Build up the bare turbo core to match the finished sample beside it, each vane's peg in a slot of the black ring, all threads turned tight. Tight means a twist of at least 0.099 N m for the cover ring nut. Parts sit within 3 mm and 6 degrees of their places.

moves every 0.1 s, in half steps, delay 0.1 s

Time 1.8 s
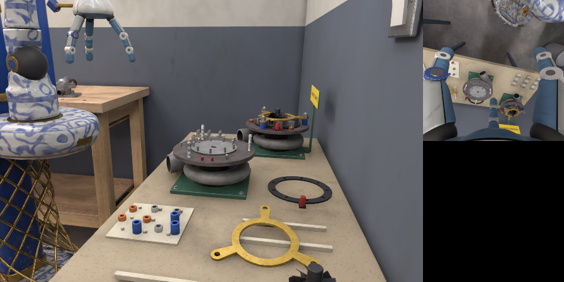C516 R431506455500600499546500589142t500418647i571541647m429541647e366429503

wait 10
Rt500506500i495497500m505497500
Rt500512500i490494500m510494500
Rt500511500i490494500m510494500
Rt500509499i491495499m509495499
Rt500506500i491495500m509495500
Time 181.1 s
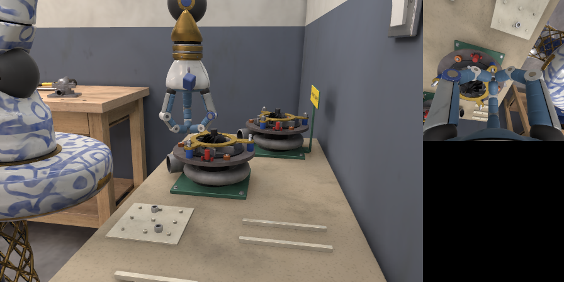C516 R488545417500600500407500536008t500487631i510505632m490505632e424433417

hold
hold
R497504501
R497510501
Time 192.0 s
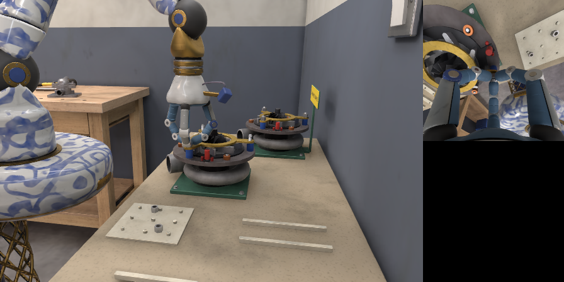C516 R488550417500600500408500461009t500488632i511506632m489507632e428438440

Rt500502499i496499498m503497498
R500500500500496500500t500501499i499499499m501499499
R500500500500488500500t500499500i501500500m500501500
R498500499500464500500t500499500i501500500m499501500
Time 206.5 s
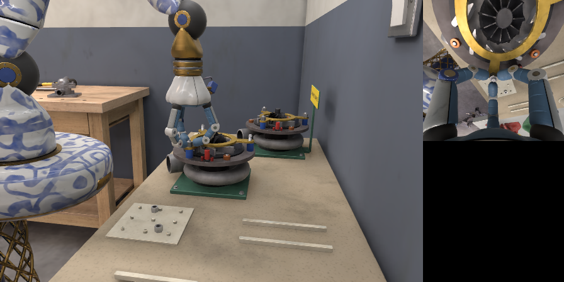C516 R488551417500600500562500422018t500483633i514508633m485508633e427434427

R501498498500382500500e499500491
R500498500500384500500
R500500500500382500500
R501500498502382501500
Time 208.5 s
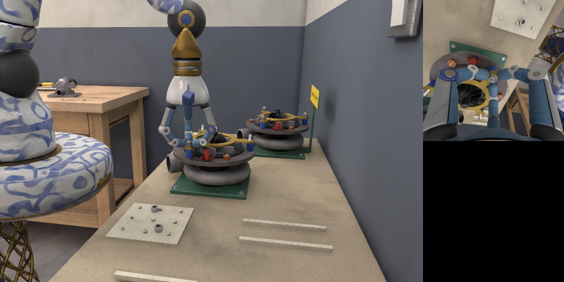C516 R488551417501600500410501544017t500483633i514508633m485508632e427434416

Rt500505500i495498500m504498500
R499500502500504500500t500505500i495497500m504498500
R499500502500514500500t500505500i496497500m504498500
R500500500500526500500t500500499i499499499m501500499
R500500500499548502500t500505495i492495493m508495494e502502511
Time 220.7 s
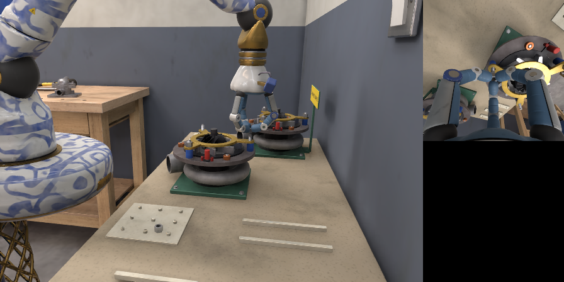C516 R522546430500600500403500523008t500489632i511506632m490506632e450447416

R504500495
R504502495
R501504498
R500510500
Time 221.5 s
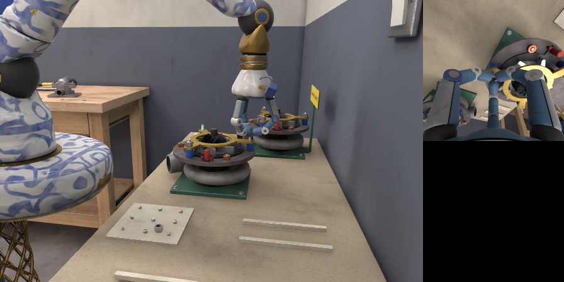C516 R523549430500600500403500524008t500489632i511506632m490506632e452449416

R500502500
hold
hold
R500502500500528500500t500506496i490494492m510494492
R500502500500560500500t500505497i491495493m509495493e499498521
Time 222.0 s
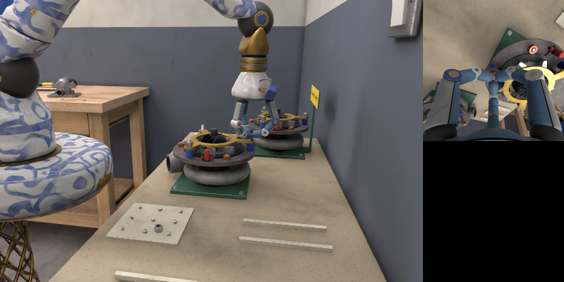C516 R523550430500600500405500530008t500489632i511506632m490506632e452449416

R500502500500590500500t500504498i492495494m508495494
R500502500500610500500m508496495
R500502500499622502500i492496495m507496495
R500502500499624502500i493496495
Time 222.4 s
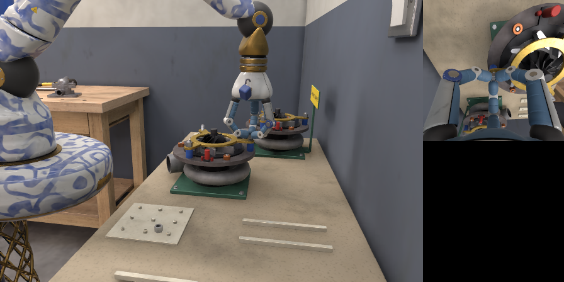C516 R523550430500600500459500591008t500488632i511506632m490506632e451448421

R500502500500624500500t500504498
R500502500498624499500m506497496
R500502500499624502500e498504535
R500502500499622502500
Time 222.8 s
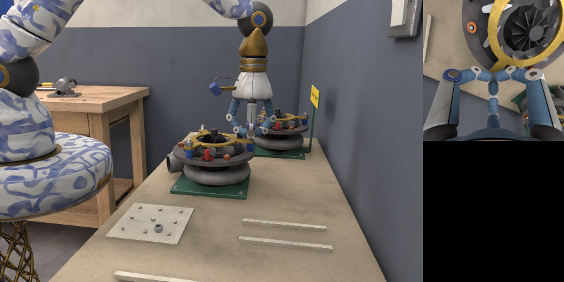C516 R523550430500600500544500590008t500488632i511506632m490506632e451448427

R500502500500622500500
R500502500500622500500
R500502500500624500500
R500502500499624502500
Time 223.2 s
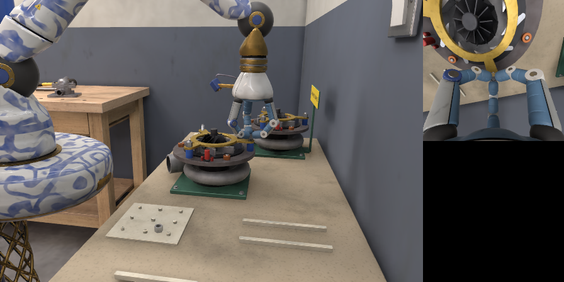C516 R523550430500600500594500534008t500488632i511505632m490506632e450449433

R500502500499622502500
R500502500500622500500e499510538
R500502500498622499500i494497496m506496496
R500502500497624501500
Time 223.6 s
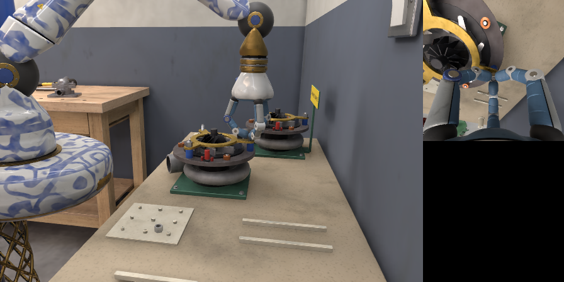C516 R522550430500600500581500441008t500488632i511506632m489506632e450451440

R500502500499624502500
R500502500500624500500
R500502500500624500500
R500502500500622500500
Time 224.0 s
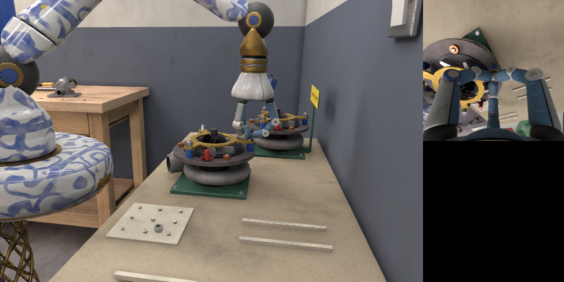C516 R522550430500600500516500401009t500488632i511506632m489506632e450454446

R500502500500622500500e501522539
R500502500499622502500
R500502500497624501500
R500502500497614501500
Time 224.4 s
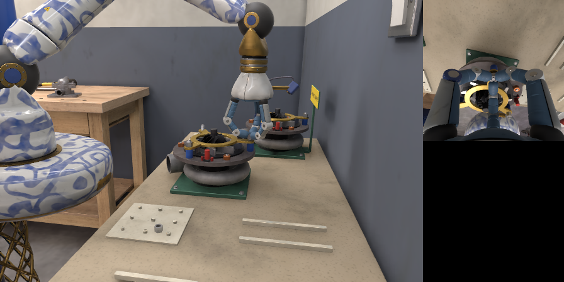C516 R522550429500600500435500424009t500488632i511506631m489506632e450458453

R500502500500574500500
R500502500500530500500
hold
hold
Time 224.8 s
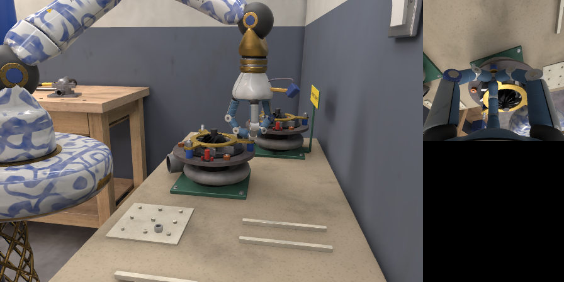C516 R522550430500600500413500450009t500488632i511506631m489506632e450460456

R500500500500494500500t500503498i495498497m504497497
R500498500500486500500t500501499i498499499m502499499
R499498497500462500500t500499500i501500500m499500500
R499500497500436500500t500499500i501500500m499501500
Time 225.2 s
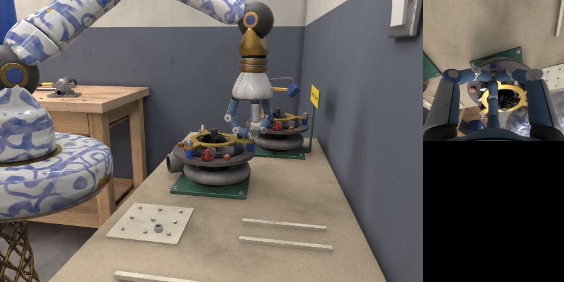C516 R522550429500600500420500440010t500487632i511506632m488506632e450459455

R500500500500410500500t500498500i502501500m499501500
R500500500502394501500t500498500i502501500m498502500e499484474
R500500500503386499500i502501500
R500500500503384499500t500499499
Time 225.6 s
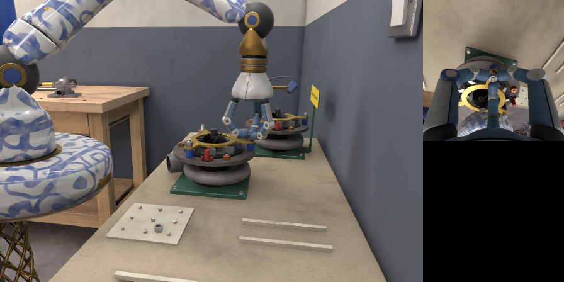C516 R522550429500600500479500402015t500484633i513507632m486507632e450455449

R498498499500382500500t500499500
R500498500500382500500
R500500500500384500500i501501500
R501500498501384498500e501490475
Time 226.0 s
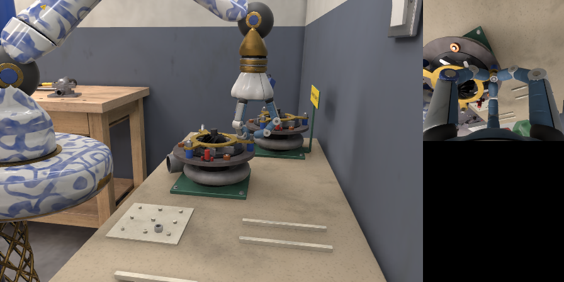C516 R522550429500600500567500426017t500484633i514508632m486508632e450452442

R498500499502384501500i501501501
R500498500502384501500m499501501
R501498498500384500500
R500500500501384498500
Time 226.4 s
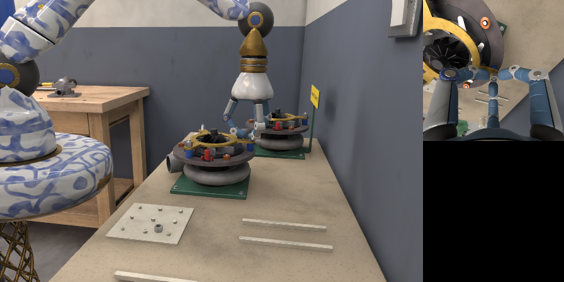C516 R522550429500600500600500500018t500483633i515509633m485508633e450450437

R499500502500384500500
R500500500500384500500
R501500498502384501500
R499498497502384501500
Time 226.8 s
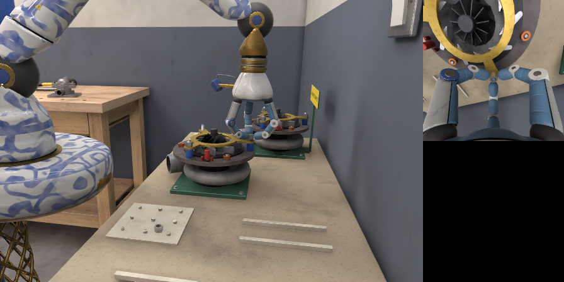C516 R522550429500600500575500566018t500483633i515509633m485508633e450449430

R498498499500384500500e501496479
R499500502500384500500
R500500500500384500500
R501500498502384501500
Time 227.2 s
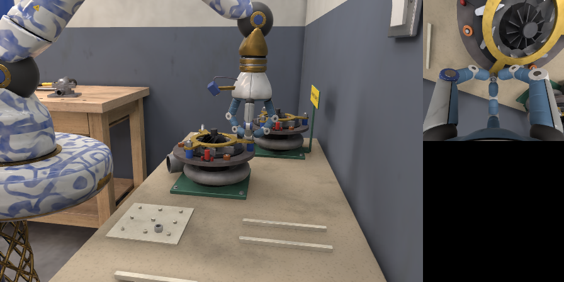C516 R522550429500600500501500600018t500483633i515509633m485508633e451448425

R500500500502384501500
R500500500500384500500
R500500500501384498500
R498500499501392498500e501500479
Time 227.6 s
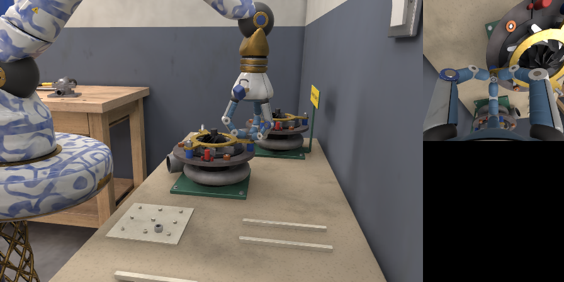C516 R522550429500600500426500568018t500483633i515509633m485508633e452448419

R498500499500430500500
R500498500500472500500
hold
hold
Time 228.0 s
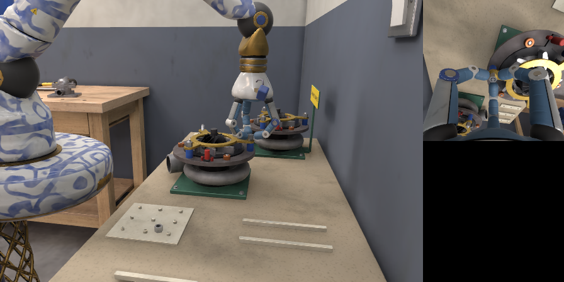C516 R522550429500600500409500542018t500483633i515509633m485508633e452448417

Rt500503500i497499500m503499500
R500502500500504500500t500505500i495497500m505497500
R500502500500518500500t500505500
R500500500500536500500t500505500i495497500
R500500500500570500500t500500499i499500499m501499499
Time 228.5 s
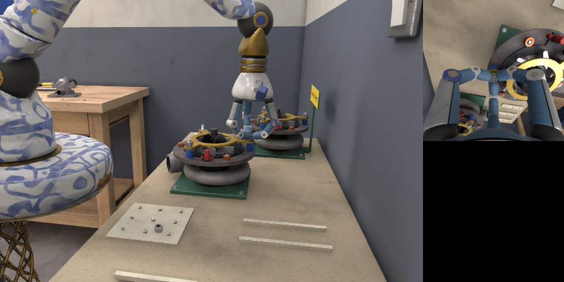C516 R523550429500600500413500549011t500487633i511506633m488507634e452448418

R500500500500602500500t500502498i497498497m504497497
R499500502500618500500t500504497i494496495m507495495
R500500500499620502500t500505496i492496494m508495494
R500500500499620502500e499502533
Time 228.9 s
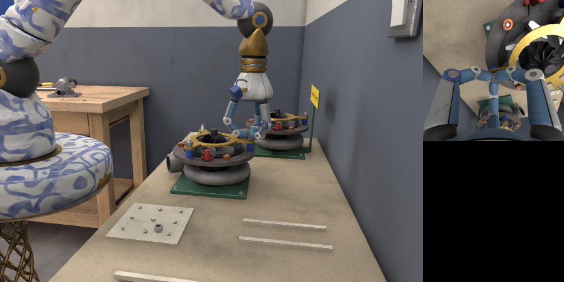C516 R522550430500600500466500594009t500488633i511506633m489507633e451448423

R500500500500622500500t500505497
R500498500498622499500i493496495m507495495
R501498498500622500500
R501498498500620500500
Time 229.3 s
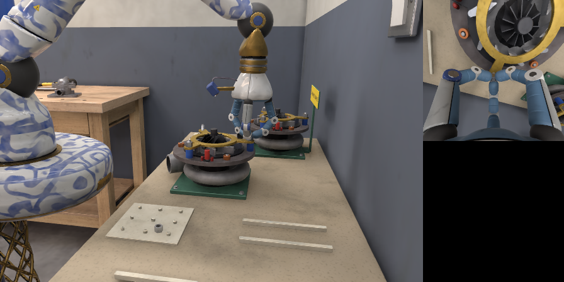C516 R522550430500600500559500580009t500488632i511506632m489506632e451449429

R499498497500622500500
R498500499499622502500e499508533
R499500497499622502500
R501498498499620502500
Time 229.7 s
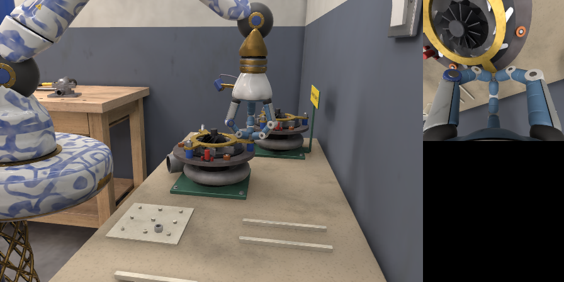C516 R522550430500600500599500517009t500488632i511506632m489507633e450450436

R501498498500620500500
R499500497498622499500
R498500499498622499500e497510537
R498500499499622502500
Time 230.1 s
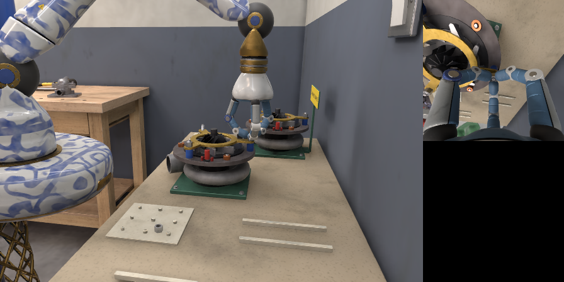C516 R522550429500600500577500436009t500488632i511506632m490506632e450452442

R499500497500620500500
R499500497500622500500
R499498497500622500500
R499500497499622502500e502522537
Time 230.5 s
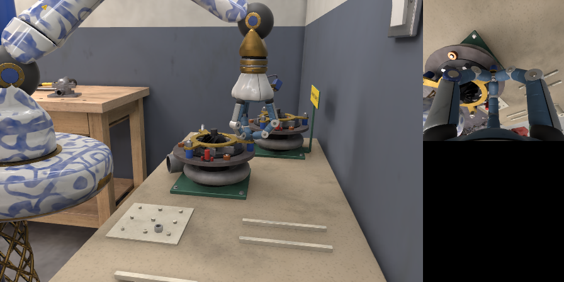C516 R522550429500600500501500400009t500488632i511505632m490506632e450455448

R498500499499622502500
R498500499497620501500
R500500500498612499500
R500498500500572500500
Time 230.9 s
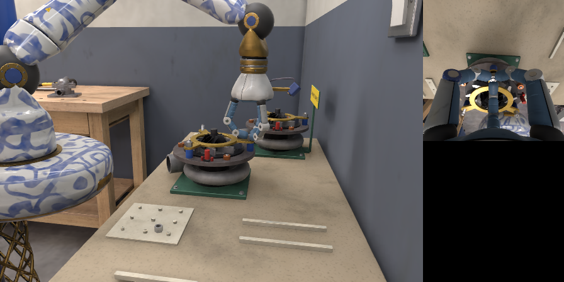C516 R522550429500600500419500442009t500487633i510505632m489506633e450459455

R501498498500528500500
Rt500505497i494498496m505496496
R498500499500500500500t500504497i495498497m505496497
Ri496498497m504497497
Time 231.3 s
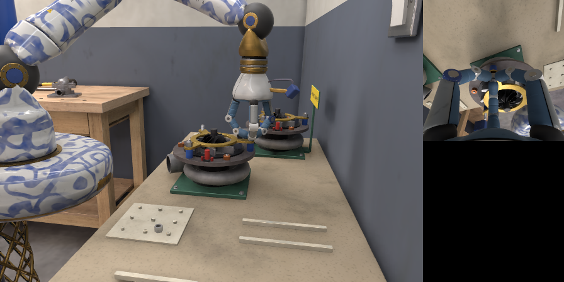C516 R522550429500600500412500453009t500487632i510506632m489506633e450460456

Rt500503498i497499498m503498498
R500498500500496500500t500501499i499500499m501499499
R500498500500486500500t500499500i500501500m500501500
R498498499500462500500t500499500i501501500m499501500
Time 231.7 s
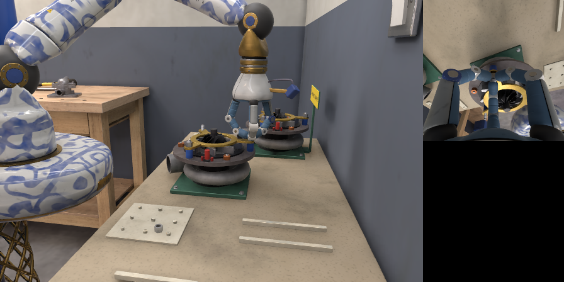C516 R522550429500600500413500451010t500487632i511506632m488506633e450459456

R498498499500438500500t500498500i501501500m499501500
R500500500500412500500t500498500i502501500m498501500e498486482
R500500500501392498500t500497500i502501500m498501500
R500500500501384498500
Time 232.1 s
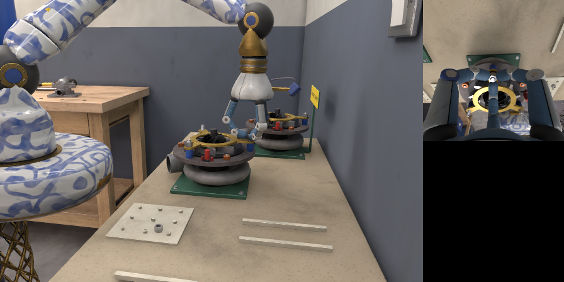C516 R522550429500600500457500410016t500484633i513508633m486507633e450456451

R498498499500382500500t500499500
R500498500500380500500i501500500m499501500
R500498500502380501500
R500500500502382501500e501490473
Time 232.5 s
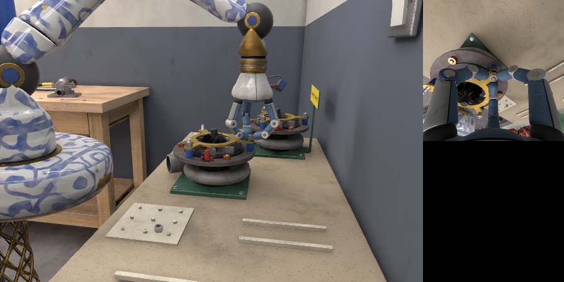C516 R522550429500600500540500408018t500483633i514508633m485508633e450453444

R500500500500382500500
R500500500500382500500
R500498500502382501500
R500500500502382501500i501501500
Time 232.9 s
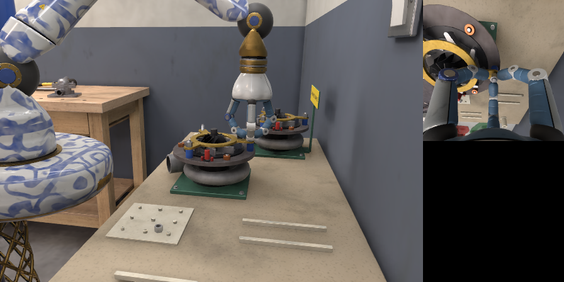C516 R522550429500600500595500469018t500483633i514508633m485509633e450451438

R500500500501382498500
R500498500501382498500
R500498500502382501500
R500500500502382501500e504498478
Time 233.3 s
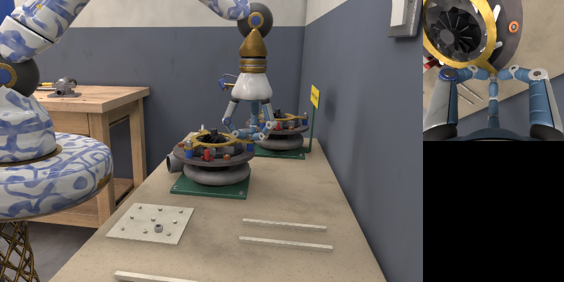C516 R522550430500600500586500551019t500483633i515509633m485509633e450449431

R500500500500382500500
R498500499500380500500
R499500497500380500500
R501500498500382500500
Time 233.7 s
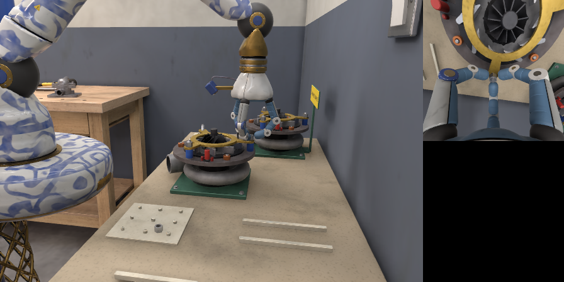C516 R522550430500600500528500596019t500483633i515509633m485509633e451448426

R500500500500382500500
R499500502502382501500
R500500500502382501500
R500498500502382501500
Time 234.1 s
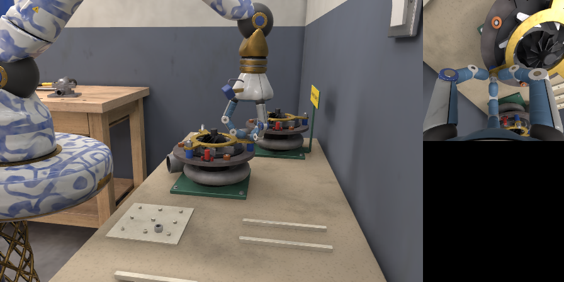C516 R522550430500600500438500578019t500483633i515509633m485509633e452448420

R500498500501390498500e501500479
R500500500501428498500
hold
hold
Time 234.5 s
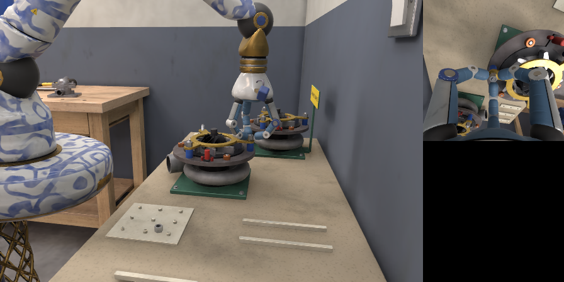C516 R522550430500600500407500536019t500483633i515509633m485509633e452449417

hold
Rt500503500i497498500m503498500
R500498500500504500500t500505500i496497500m505497500
R500498500500518500500t500505500i495497500
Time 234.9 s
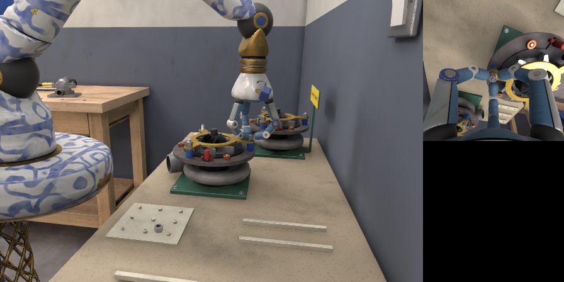C516 R522550430500600500407500537014t500485633i513507633m487507633e452448417

R500500500500536500500t500505500i495497500m505497499
R500500500500570500500t500500499i499500499m502499498
R500500500500602500500t500502498i497498497m504497497
R498500499499618502500t500504497i494497495m506496495
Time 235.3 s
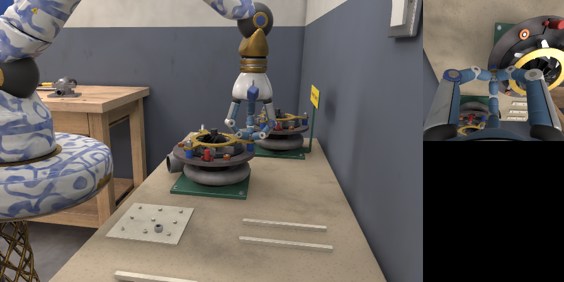C516 R522550430500600500434500575010t500487633i511506633m489507633e451448420

R498500499499620502500t500506496i492496494m508495494
R500500500500620500500i493497495
R500500500498622499500m507495495e496500535
R500498500498622499500
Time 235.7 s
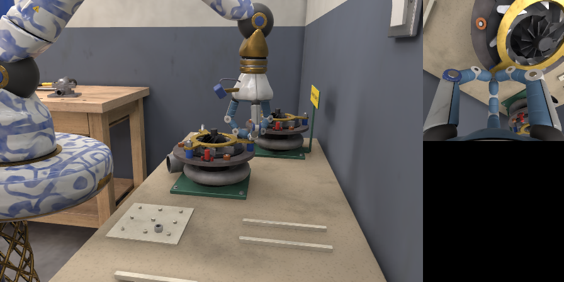C516 R522550430500600500515500599009t500488632i510506632m490506633e451448426

R500498500500620500500t500504497
R498500499500622500500
R498500499499620502500
R498498499499620502500e499508533
